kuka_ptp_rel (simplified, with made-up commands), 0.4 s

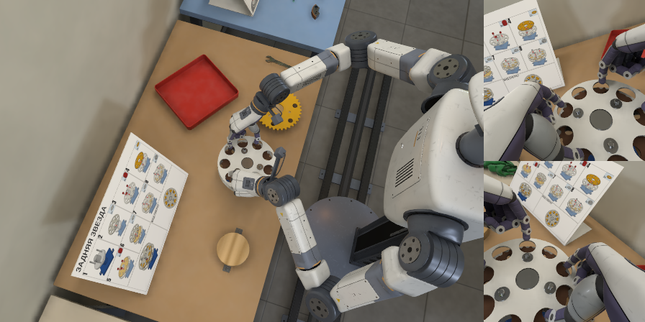R joints 43 35 -58 97 57 -53 25, 546 -56 135, -17 30 -94, 87 49 0, 48, tips 15 4 124, 15 90 125, 6 43 74, -10 40 66, -22 39 60. L joints 19 22 -39 116 9 -79 63, 507 56 141, 6 -34 -94, -99 -17 0, 48, tips 15 -4 124, 15 -90 126, 6 -44 74, -10 -40 66, -21 -39 60. Torso joints 823. Base. Camera 446 436 1321, 7 -34 -94, -95 -30 4

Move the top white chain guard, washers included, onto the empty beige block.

R: PTP_REL {A1 -0.05, A2 0.05, A3 0.01, A4 0.07, A5 -0.01, A6 0.03, A7 0.02}
R: GRIP(48.0)
L: PTP_REL {A1 -0.39, A2 0.04, A3 -0.10, A4 -0.50, A5 -0.30, A6 0.80, A7 0.00}
L: GRIP(48.6)
